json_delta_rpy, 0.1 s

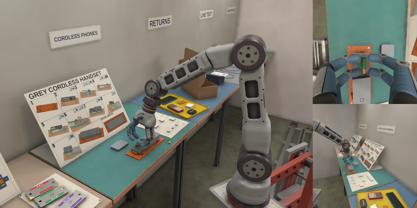R 664 -341 856, 34 -5 -94, 45 -87 21, 15, tips 18 -16 131, 18 15 131, -18 16 130, -18 -15 131. Base. Camera 1078 524 1467, -46 -79 -41, -87 50 2

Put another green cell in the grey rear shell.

{"arm": {"position": {"x": -14.6, "y": -1.6, "z": 4.8}, "rotation": {"roll": -1.9, "pitch": 2.5, "yaw": 2.1}, "grip": 0.13}}
